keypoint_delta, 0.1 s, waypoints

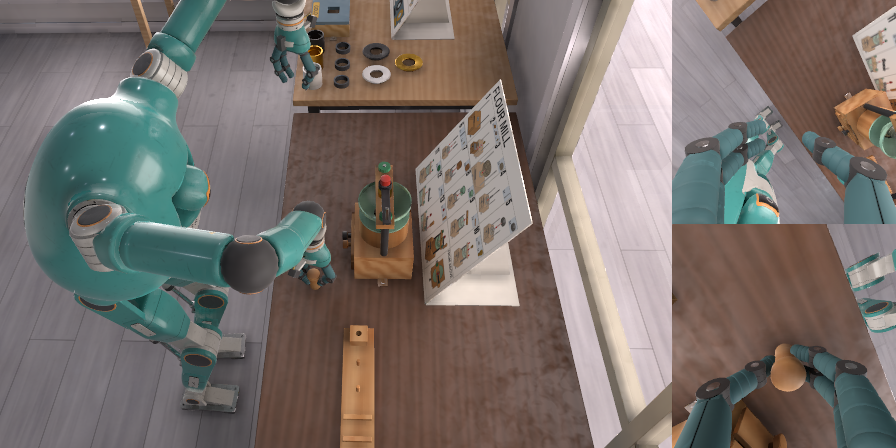R -92 1189 768, 0 100 0, -87 0 49, 13, tips 0 -15 144, 12 15 146, -12 16 146. L -124 871 1122, -1 100 -1, 78 0 -63, 39, tips 0 29 145, 12 -28 146, -12 -28 146. Base. Camera 1221, -3 79 62, 100 3 0

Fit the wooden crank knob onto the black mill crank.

R504460500488500507510500495t500522488i500481492m500482492 L500500500496500503503500497t500500500i500500500m500500500 B500500500
